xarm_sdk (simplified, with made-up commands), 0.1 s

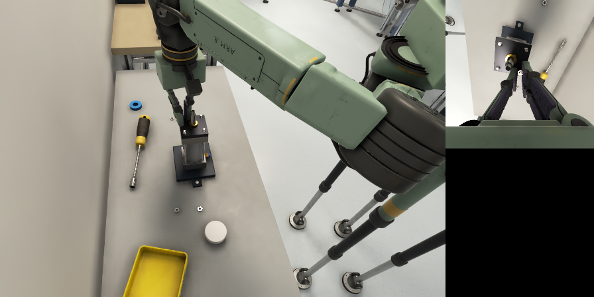R 678 90 163, 0 0 -100, 87 50 0, 8. Base. Camera 575 513 584, 1 -63 -78, -99 -11 8
arm.set_servo_cartesian([677.6, 90.4, 163.3, 180.0, 0.1, 119.9])
arm.set_gripper_position(57)
base.move(0.0, 0.0, 0.0)

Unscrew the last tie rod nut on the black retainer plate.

arm.set_servo_cartesian([678.9, 90.3, 163.3, 180.0, 0.1, 101.4])
arm.set_gripper_position(154)
base.move(-0.1, 0.1, 0.0)
